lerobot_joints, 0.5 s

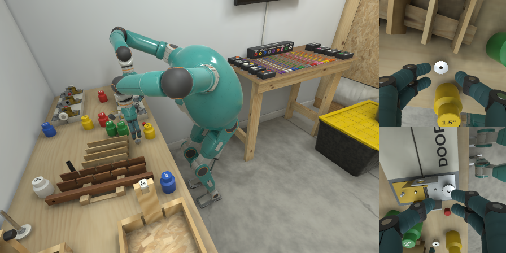R joints 134 55 -85 121 -68 75 96, 373 -24 972, -1 10 -99, -100 8 1, 22, tips 0 -20 144, 12 19 146, -12 20 146. L joints 130 81 -100 123 -75 75 -20, 430 215 918, 1 0 -100, 9 -100 0, 34, tips 0 26 146, 12 -25 146, -12 -25 146. Torso joints 399. Base. Camera 434 991 1443, -27 -77 -57, -92 38 -7
{"right_j1.pos": 133.8, "right_j2.pos": 55.4, "right_j3.pos": -85.2, "right_j4.pos": 120.7, "right_j5.pos": -67.7, "right_j6.pos": 74.7, "right_j7.pos": 96.0, "right_grip.pos": 18, "right_thumb_x.pos": 0.0, "right_thumb_y.pos": -19.7, "right_thumb_z.pos": 144.2, "right_index_x.pos": 11.5, "right_index_y.pos": 19.4, "right_index_z.pos": 146.1, "right_middle_x.pos": -11.5, "right_middle_y.pos": 19.8, "right_middle_z.pos": 146.2, "left_j1.pos": 129.6, "left_j2.pos": 80.8, "left_j3.pos": -99.8, "left_j4.pos": 122.7, "left_j5.pos": -75.3, "left_j6.pos": 75.5, "left_j7.pos": -19.8, "left_grip.pos": 27, "left_thumb_x.pos": 0.0, "left_thumb_y.pos": 26.3, "left_thumb_z.pos": 145.7, "left_index_x.pos": 11.5, "left_index_y.pos": -24.6, "left_index_z.pos": 146.1, "left_middle_x.pos": -11.5, "left_middle_y.pos": -24.7, "left_middle_z.pos": 146.5, "t1.pos": 399.4, "forward.pos": 0.0, "left.pos": 0.0, "turn_left.pos": 0.0}

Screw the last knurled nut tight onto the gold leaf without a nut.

{"right_j1.pos": 115.4, "right_j2.pos": 83.1, "right_j3.pos": -75.9, "right_j4.pos": 124.8, "right_j5.pos": -57.2, "right_j6.pos": 53.1, "right_j7.pos": 62.4, "right_grip.pos": 22, "right_thumb_x.pos": 0.0, "right_thumb_y.pos": -22.7, "right_thumb_z.pos": 145.2, "right_index_x.pos": 11.5, "right_index_y.pos": 21.9, "right_index_z.pos": 147.0, "right_middle_x.pos": -11.5, "right_middle_y.pos": 21.8, "right_middle_z.pos": 146.2, "left_j1.pos": 129.8, "left_j2.pos": 80.8, "left_j3.pos": -99.7, "left_j4.pos": 122.5, "left_j5.pos": -75.1, "left_j6.pos": 75.7, "left_j7.pos": -19.8, "left_grip.pos": 27, "left_thumb_x.pos": 0.0, "left_thumb_y.pos": 26.6, "left_thumb_z.pos": 145.7, "left_index_x.pos": 11.5, "left_index_y.pos": -24.9, "left_index_z.pos": 146.2, "left_middle_x.pos": -11.5, "left_middle_y.pos": -25.0, "left_middle_z.pos": 146.5, "t1.pos": 398.8, "forward.pos": 0.0, "left.pos": 0.1, "turn_left.pos": 0.0}
